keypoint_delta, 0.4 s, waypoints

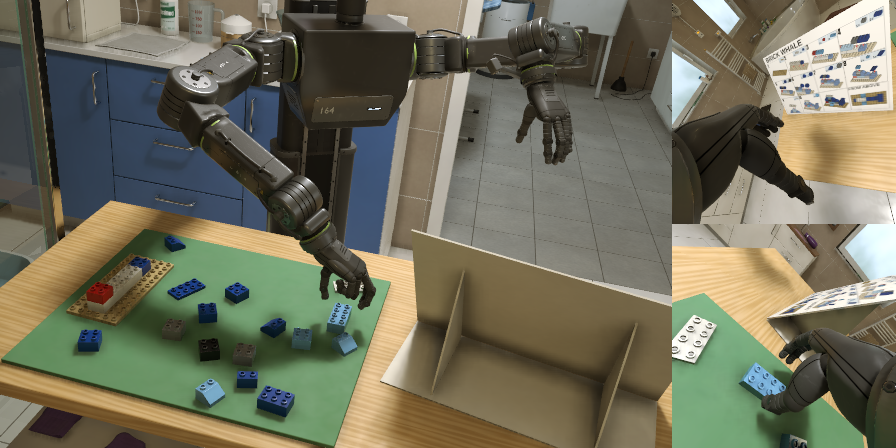R 78 680 999, 0 100 0, 98 0 -21, 53, tips 13 6 104, 20 72 105, 6 72 105, -8 34 56, -18 33 50. L 412 439 1183, 0 100 0, -35 0 93, 81, tips 13 10 103, 18 -89 104, 3 -90 105, -11 -90 102, -24 -88 86. Base. Camera 742, 4 47 88, 100 -9 0

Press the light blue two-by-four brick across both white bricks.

R498509498510501498490501502t500506500i500496500m500495500l500500500 L500500500500500499500501499
